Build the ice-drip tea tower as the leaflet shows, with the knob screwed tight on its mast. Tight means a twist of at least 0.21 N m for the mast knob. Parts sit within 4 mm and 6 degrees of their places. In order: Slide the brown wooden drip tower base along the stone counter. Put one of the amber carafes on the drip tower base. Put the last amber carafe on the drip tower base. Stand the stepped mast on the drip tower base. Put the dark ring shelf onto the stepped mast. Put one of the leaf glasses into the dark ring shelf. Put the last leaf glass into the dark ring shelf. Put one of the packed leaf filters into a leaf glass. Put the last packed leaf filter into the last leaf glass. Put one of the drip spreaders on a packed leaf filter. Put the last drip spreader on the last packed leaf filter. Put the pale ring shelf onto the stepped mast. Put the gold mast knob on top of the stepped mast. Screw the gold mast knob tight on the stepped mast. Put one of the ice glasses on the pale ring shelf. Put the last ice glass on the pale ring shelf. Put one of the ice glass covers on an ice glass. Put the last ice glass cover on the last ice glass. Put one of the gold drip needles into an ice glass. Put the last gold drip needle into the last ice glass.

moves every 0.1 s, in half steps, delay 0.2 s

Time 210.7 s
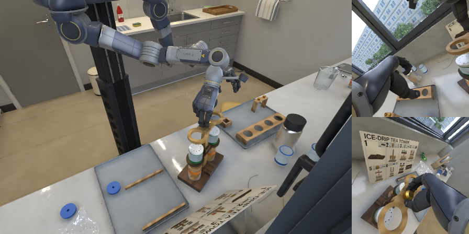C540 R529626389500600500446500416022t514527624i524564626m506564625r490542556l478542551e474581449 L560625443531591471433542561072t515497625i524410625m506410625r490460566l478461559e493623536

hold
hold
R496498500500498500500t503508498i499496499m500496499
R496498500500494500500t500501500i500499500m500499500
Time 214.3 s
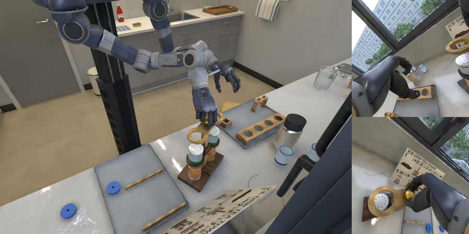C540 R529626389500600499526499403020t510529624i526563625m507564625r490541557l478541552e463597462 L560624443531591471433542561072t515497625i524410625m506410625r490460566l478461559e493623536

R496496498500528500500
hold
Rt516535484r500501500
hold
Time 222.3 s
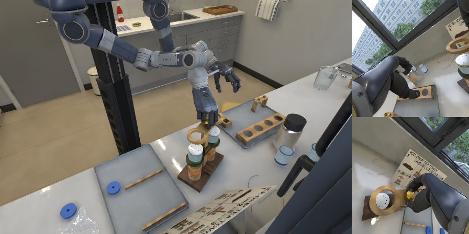C540 R530626389500600500533500406020t510528624i524561625m505564625r490542556l478542551e463596464 L560624443531591471433542561072t515497625i524410625m506410625r490460566l478461559e493623536

R494496500500518500500
R496496498500520500500t515535485m500481491
R496496498500520500500
hold
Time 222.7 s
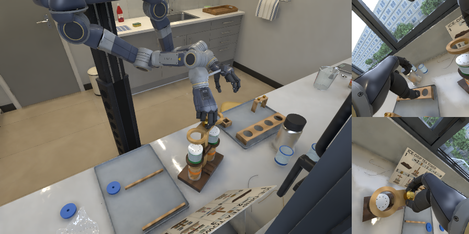C540 R530626389500600500524500403020t510528624i524561625m505564625r490543556l478542551e464595463 L560624443531591471433542561072t515497625i524410625m506410625r490460566l478461559e493623536

hold
hold
Rt509519495i499492497m501490496 L508502523501492503500t500503500i500497500m500497500
Rt499500500i500499500m500499500 L522506546501482507500
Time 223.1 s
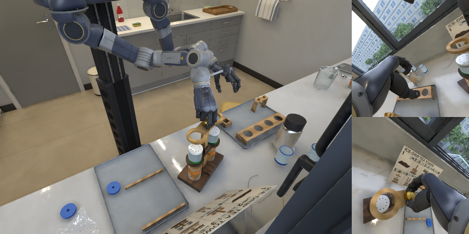C540 R530626389500600500520500402020t510528624i524561625m505565625r490543556l478542551e464594463 L560624443531591471433542561072t515497625i524410625m506410625r490460566l478461559e493623536

Rt500499500i500502500m500501500 L537510572502474512500
Rt501498500i499503500m499502500 L548514593501466513500e488502508
Rt502498500i499504500m499503500 L555516603503462514500
Rt502493500i500509500m500507500r500499502l500499501 L558516606503462514500
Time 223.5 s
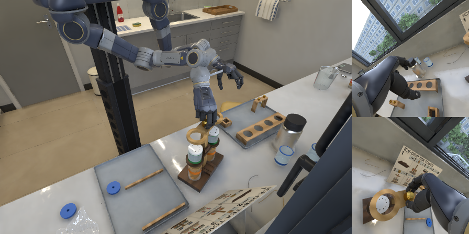C540 R529626388500600500519500402025t509525624i524563625m505567626r490543556l478542551e464594463 L569627458529593478420536547078t514500625i524407625m506407625r490460566l478461559e489624537

Rt503488500i500517500m501512499r500497503l501497503 L558516606503462514500
Rt503491500i500513500r500498506l500499504 L558516606502462516500e529486523
R496498500t503495500r500499504l500499503 L556514605504462517500e538482529
R496492500t502499500i500501500m501501500l501499505 L556514605505460515500e541480526
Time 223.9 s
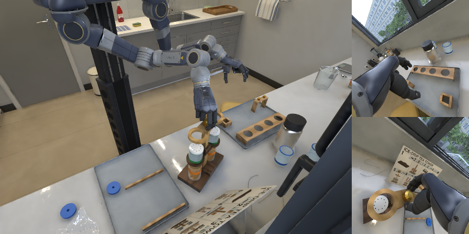C540 R529626388500600500519500402048t513515624i524579625m505578625r490540559l478540554e465594463 L582631482522597487406525522078t514500625i524407625m506407625r490460566l478461559e492623540

R496464500r500500502l501499504 L556514601503462514500e542480524
R491440496498498499500l501500504 L552514595504466512500e541478521
R466454477493492495500r500500502l500500502 L539510574502474510500
R436486456490484494500r500500502 L525504549501482507500
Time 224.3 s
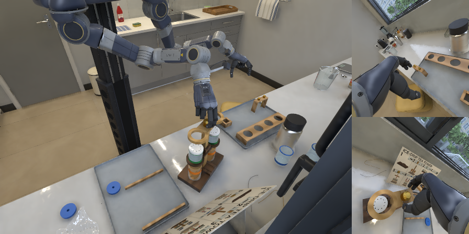C540 R529619388500600499520499402051t514514624i524580625m506579625r490540563l479539559e466592463 L595635504514599495401513495078t514500625i524407625m506407625r490460566l478461559e501619545

R413508438484476491500r500500502 L510500524501490503500
R403516430480474490500r500500502e444566494
R403528432479472489500e434570488
R406540435479472489500
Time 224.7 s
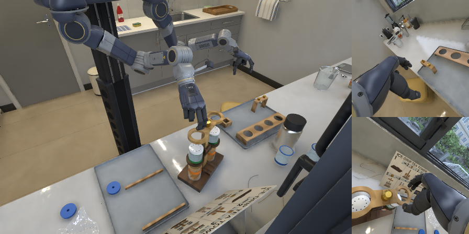C540 R513619376507599489535487407051t515514624i524580625m506579625r490540565l479539560e457603463 L599636511511599496401510486078t514500625i524407625m506407625r490460566l478461559e504617547

R411552437479472489500
R416560441480472490500
R423564446480474490500
R429564451483476489500
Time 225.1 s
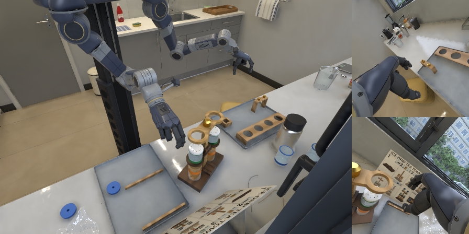C540 R496628363517596477550471418051t515514624i524580625m506579625r490540566l479539560e442616459 L599636511511599496401510486078t514500625i524407625m506407625r490460566l478461559e504617547

R444552462489482491500
R461536475492488494500 L497498501
R482518491
hold
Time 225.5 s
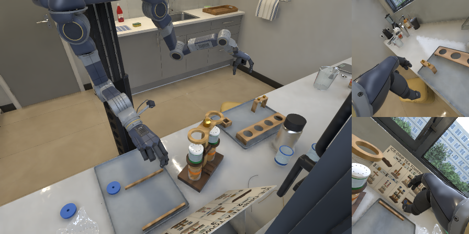C540 R482641353527591469561458432051t515514624i524580625m506579625r490540566l479539560e411627448 L599636511511599496401511487078t514500625i524407625m506407625r490460566l478461559e504617547

hold
hold
hold
hold
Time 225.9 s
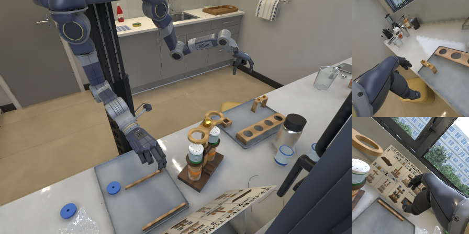C540 R482642353528591469561458433051t515514624i524580625m506579625r490540566l479539560e410627448 L599636511511599496401510486078t514500625i524407625m506407625r490460566l478461559e504617547

L494498500
L494498498
hold
hold
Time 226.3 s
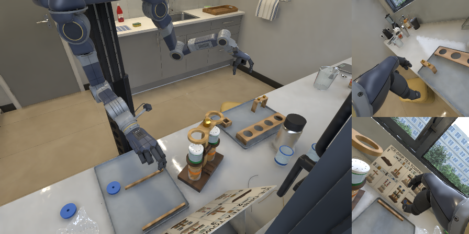C540 R482642353528591469561458433051t515514624i524580625m506579625r490540566l479539560e410627448 L598636511511599496401511487078t514500625i524407625m506407625r490460566l478461559e503617547

L497498501
hold
B500501498
B499505492
B497511484
B496516475
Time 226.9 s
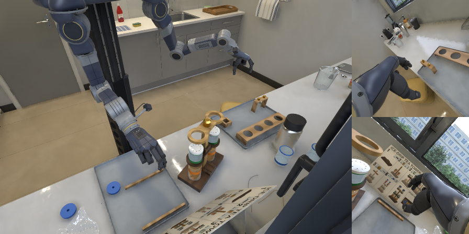C540 R481642353528591469560458432051t515514624i524580625m506579625r490540566l479539560e410627449 L599636510511599496401511487078t514500625i524407625m506407625r490460566l478461559e504617546

B495521467
B494526459
B493531452
B492536445
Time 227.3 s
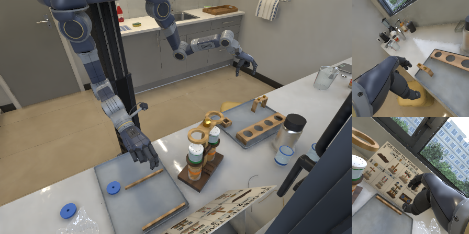C540 R472642355525591466554458427051t515514624i524580625m506579625r490540566l479539560e410627459 L603636502511599495401511495078t514500625i524407625m506407625r490460566l478461559e513617547

B492540439
B491543433
B491545429
B491548425
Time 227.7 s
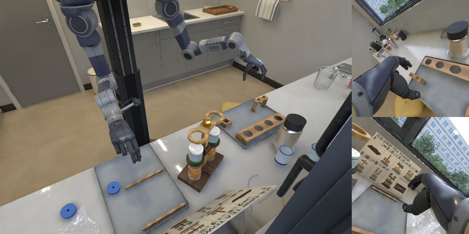C540 R456642364519591462541458419051t515514624i524580625m506579625r490540566l479539560e413627477 L610636485510599494401511513078t514500625i524407625m506407625r490460566l478461559e531617544

B491550422
B490551420
B490552420
B490553419
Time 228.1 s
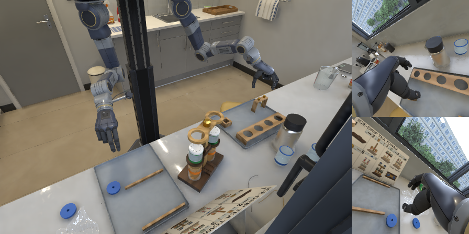C540 R437642378509591459521458412051t515514624i524580625m506579625r490540566l479539560e421627499 L615636461508599492407510535078t514500625i524407625m506407625r490460566l478461559e552617537

B490552420
B490550422
B490548424
B491547427
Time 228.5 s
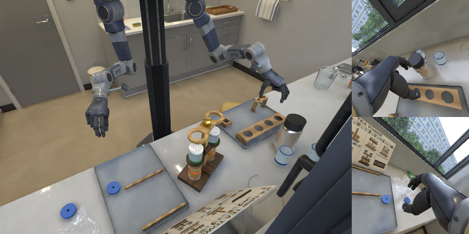C540 R421641399499591458499458409051t515514624i524580625m506579625r490540566l479539560e435627519 L614636435506599490419510557078t514500625i524407625m506407625r490460566l478461559e571617524

B492544432
B492540438
B492536444
B493532450
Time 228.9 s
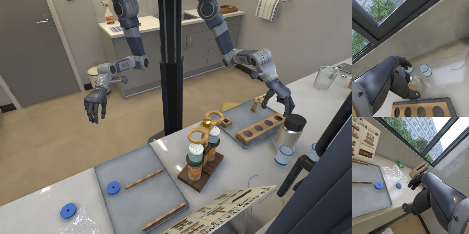C540 R411641419490591459479458412051t515514624i524580625m506579625r490540566l479539560e451627533 L608636413503599489433510573078t514500625i524407625m506407625r490460566l478461559e584617509

B494528457
B495523464
B496517472
B497511481
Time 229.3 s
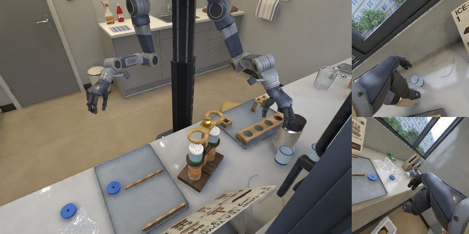C540 R408641434484591461466458416051t515514624i524580625m506579625r490540566l479539560e462627541 L601636399502599489444510582078t514500625i524407625m506407625r490460566l478461559e591617499

B498506490
hold
hold
hold
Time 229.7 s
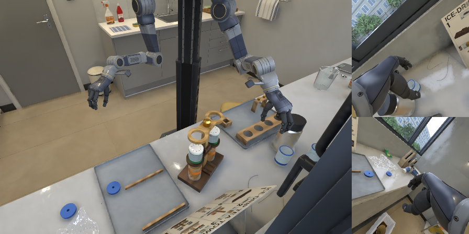C540 R407642439482591462462458418051t515514624i524580625m506579625r490540566l479539560e465627543 L598636394501599488449510585078t514500625i524407625m506407625r490460566l478461559e593617496

hold
hold
R501502503 L501502503
R498514504e501514498 L498512504e501514498
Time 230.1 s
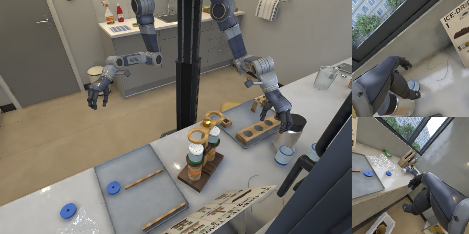C540 R406642439482591462462458418051t515514624i524580625m506579625r490540566l479539560e465627543 L598636394501599488449510585078t514500625i524407625m506407625r490460566l478461559e593617496

R498530504e502532496 L497528503e501532498
R498544504e500542500 L497542501e498542499
R499552502e496542505 L499550502e495544502
R499548502e498540504 L499548502e497542501
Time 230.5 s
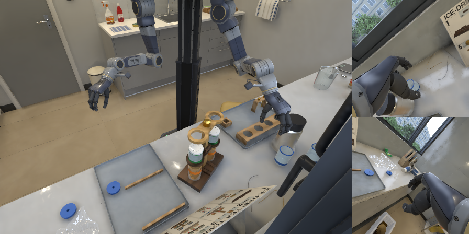C540 R406646439482591462462458417051t515514624i524580625m506579625r490540566l479539560e465633543 L598641394501599488449510585078t514500625i524407625m506407625r490460566l478461559e592623496

R501540503e501540498 L498540504e500540500
R501536503e503540497 L500534504e503538499
R500534504e504540495 L501532503e503538497
R498526504e509540489 L499524502e507536494
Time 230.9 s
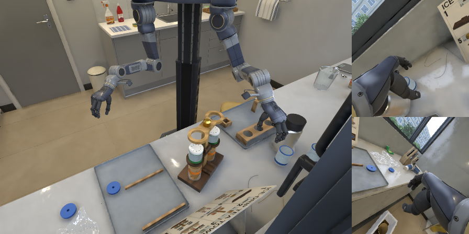C540 R406656439482591462462458417051t515514624i524580625m506579625r490540566l479539560e464640544 L598650394501599488449510585078t514500625i524407625m506407625r490460566l478461559e592630496

Re509524489
L499500502
hold
hold
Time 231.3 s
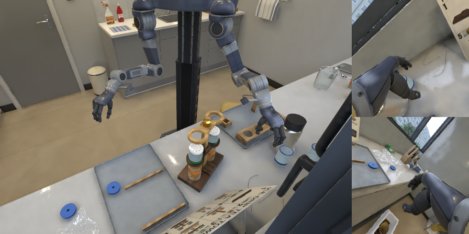C540 R406661439482591462462458418051t515514624i524580625m506579625r490540566l479539560e466647542 L598655394501599488449511585078t514500625i524407625m506407625r490460566l478461559e593637496

R501502503
L501502503
R499500502 L517508501502494501500
L539514499504488502500
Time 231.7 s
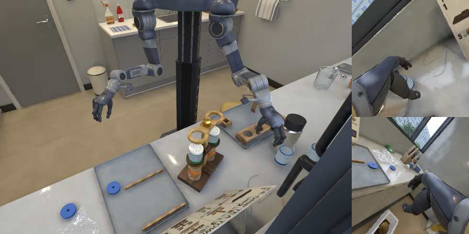C540 R406661439482591462462458418051t515514624i524580625m506579625r490540566l479539560e465647543 L598656394501599488449511585078t514500625i524407625m506407625r490460566l478461559e593637496

L564522498508482501500
L579528498510478502500
L583532498510476502500
L581530497508476501500e523476477
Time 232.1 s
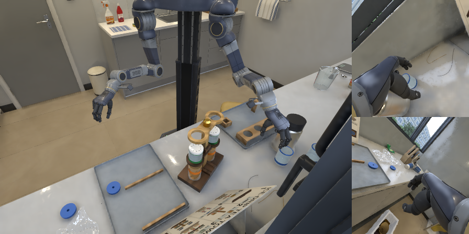C540 R406661439482591462462458417051t515514624i524580625m506579625r490540566l479539560e465647542 L608660394501600493440506580078t514500625i524407625m506407625r490460566l478461559e595635493

L564522498506480500500e521478481
L543514500504486502500
L519506501
hold
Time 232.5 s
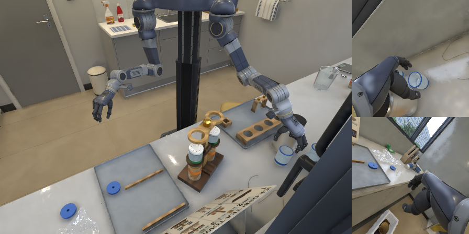C540 R406661439482591462462458417051t515514624i524580625m506579625r490540566l479539560e465647543 L624666393500600500428500569078t514500625i524407625m506407625r490460566l478461559e599631489

hold
L505514504501500498500
L509530504t501497500i500504500m500504500
L506536502t501489500i500512500m500512500
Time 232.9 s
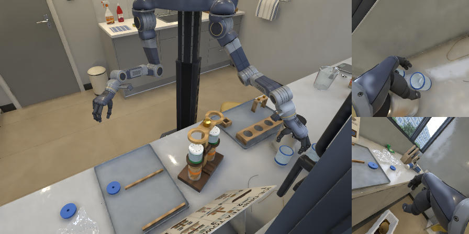C540 R406661439482591462462458417051t515514624i524580625m506579625r490540566l479539560e465647543 L626667393500600500427500568078t514500625i524407625m506407625r490460566l478461559e599631489

L501536503t500489500i500512500m500512500
L501534503t500489500i500512500m500512500
L499530502t500503500i500505500m500505500
L498518504t500501500i500501500m500501500
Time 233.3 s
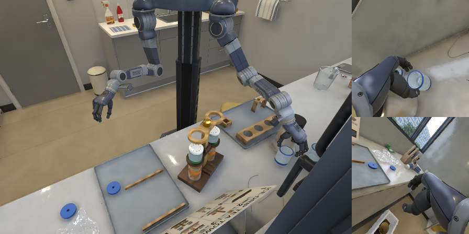C540 R406661439482591462462458417051t515514624i524580625m506579625r490540566l479539560e465647543 L627675393500600501427500568056t515490625i524419625m506419625r490460566l478461559e598632489

Lt501491499i499502499m500502499r500499499l501500499
L499498502t501482498i499507499m500506498r500500497l501499497
Lt501478497i499511499m500509498
Li499512499r500500497l501500497
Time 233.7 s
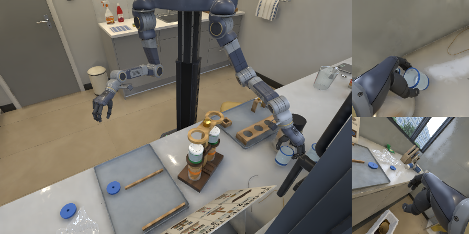C540 R406661439482591462462458417051t515514624i524580625m506579625r490540566l479539560e465647543 L627679393500600501427500568052t515489624i524420625m506422625r490460565l479461559e597632489

Lt501478497i499515498m500511498r500500497l501500498
Li499514498l500500498
Lr500500497l500500498
hold
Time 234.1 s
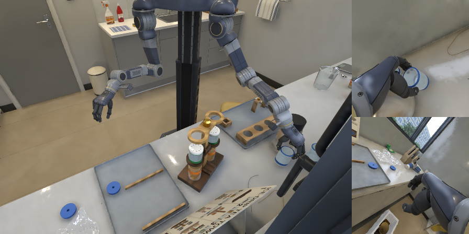C540 R406661439482591462462458417051t515514624i524580625m506579625r490540566l479539560e465647543 L627679393500600500427500568050t515488624i524422625m506424625r490460561l479460555e597632489

L499496502r500499497l500499498
hold
hold
L497478501t502477497r500499499l500499499
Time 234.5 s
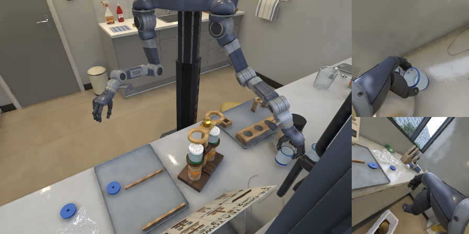C540 R406661439482591462462458417051t515514624i524580625m506579625r490540566l479539560e465647543 L628679393500600500427500568050t514488624i524422625m506424625r490459558l478460552e597632489

L494456500
L471438492498508499500e511490494
L443428485500516500500t503477496r500499499e512488488
L426416480500520500500e510484476
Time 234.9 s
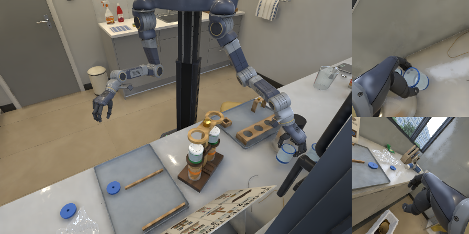C540 R406661439482591462462458417051t515514624i524580625m506579625r490540566l479539560e465647543 L625671392500600500428500570050t515488624i524422625m506424625r490459557l478459551e598631489

L417406475500524500500e509478467
L416404474500526500500e511470459
L416404474501526503500e509466452
L413404475501524503500e508460445
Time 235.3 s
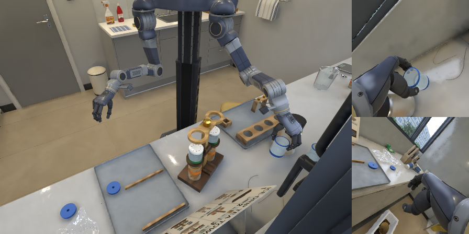C540 R406661439482591462462458418051t515514624i524580625m506579625r490540566l479539560e465647543 L608652386501600500441501581050t515488624i524422625m507424625r490458556l478459551e600627482

L413402475500524500500e505454441
L415402476500526500500e500450437
L415404476499526502500e492448436
L414404473499524502500e486442434
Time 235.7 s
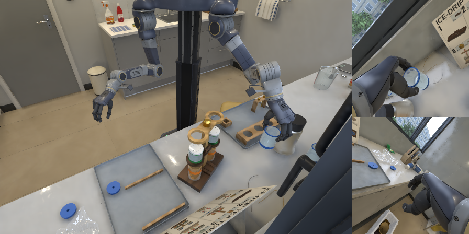C540 R406661439482591462462458417051t515514624i524580625m506579625r490540566l479539560e465647543 L589631381500600500458500591050t515488624i524422625m507424625r490458556l478459551e601617470

L414404473500524500500e480436433
L415406476500524500500e474434437
L411408479500526500500e466432441
L401420483499528502500e458440446
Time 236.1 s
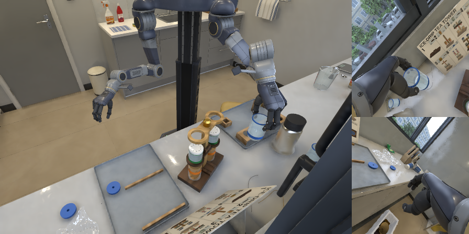C540 R406661439482591462462458418051t515514624i524580625m506579625r490540566l479539560e465647543 L570610374500600500476500597050t515488624i524422625m507424625r490458556l478459551e597604456

L391436487499528502500e451448452
L380464498500528500500e446470463
L376490507500528500500e442490472
L379514515499526502500e450508484
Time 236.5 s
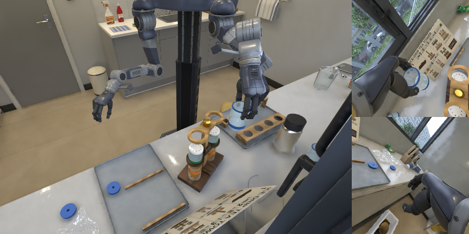C540 R406661439482591462462458417051t515514624i524580625m506579625r490540566l479539560e465647543 L546597372500600501497499600050t515488624i524422625m507424625r490458556l478459551e586593445

L390528520497524501500e457512489
L417528518497518501500
L444520514499512502500
L473510508
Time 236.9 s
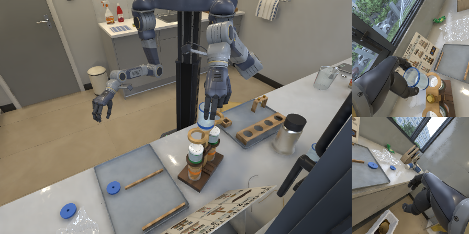C540 R406661439482591462462458418051t515514624i524580625m506579625r490540566l479539560e465647543 L523602375500600500515500599050t516488624i524422625m507424625r490458556l478459551e577595443

L491502505500502500500
hold
hold
hold
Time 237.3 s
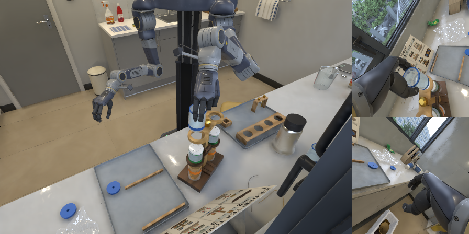C540 R406661439482591462462458417051t515514624i524580625m506579625r490540566l479539560e465647543 L519604376499600500517500598050t516488624i524422625m507424625r490458556l478459551e575596443

hold
L501498503
hold
hold
L501498503t501477497r500499499
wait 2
L506508500498500499500
L511518500494500500500
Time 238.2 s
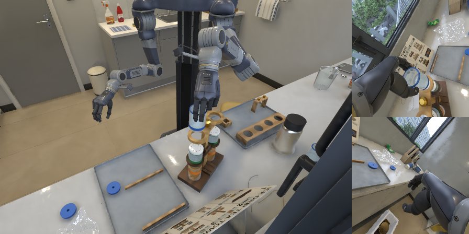C540 R406661439482591462462458417051t515514624i524580625m506579625r490540566l479539560e465647543 L519604376499600500517500598050t515488624i524422625m507424625r490457556l478459551e575596443

L508522501
L503522503498500499500
L501526503
L498530504
